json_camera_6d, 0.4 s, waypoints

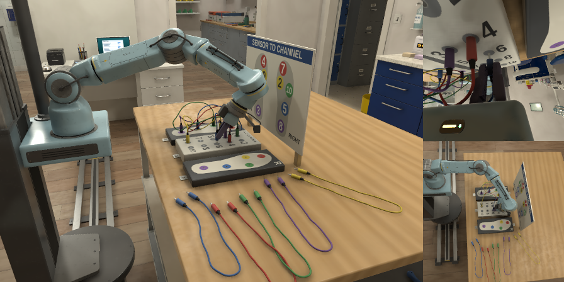R 26 -21 1046, -53 79 32, 5 40 -91, 11. Base. Camera 480, 0 -91 -41
{"arm": {"position": [0.026, -0.021, 1.046], "rotation": [0.848, 0.467, 0.252, 0.049, 0.404, -0.913], "gripper": 0.011}, "base": [0.000, 0.000, 0.000]}

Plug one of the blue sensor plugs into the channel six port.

{"arm": {"position": [0.026, -0.006, 1.053], "rotation": [0.848, 0.467, 0.252, 0.049, 0.404, -0.913], "gripper": 0.000}, "base": [0.000, 0.000, 0.000]}
